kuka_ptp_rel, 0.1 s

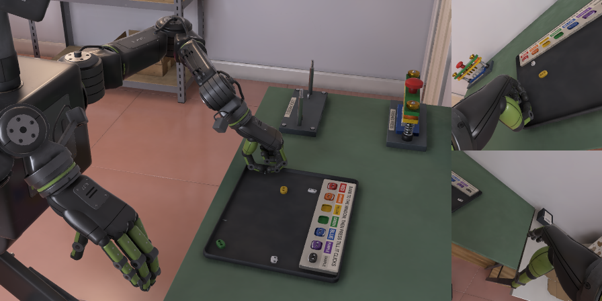R joints 114 72 -75 127 -92 95 -125, 383 -273 212, 0 0 -100, 100 0 0, 96, tips 15 -12 123, 21 106 124, 4 106 125, -13 107 122, -28 104 102. L joints 90 78 -96 129 48 -70 72, 436 320 6, 4 1 -100, -98 -21 -4, 0, tips 18 -37 106, 19 -57 108, 7 -44 74, -10 -40 66, -21 -39 59. Torso joints 247. Base. Camera 745 -843 789, -28 81 -52, 94 33 0

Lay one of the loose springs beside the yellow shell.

L: PTP_REL {A1 -0.14, A2 -0.03, A3 -0.07, A4 -0.03, A5 -0.19, A6 0.10, A7 0.11}
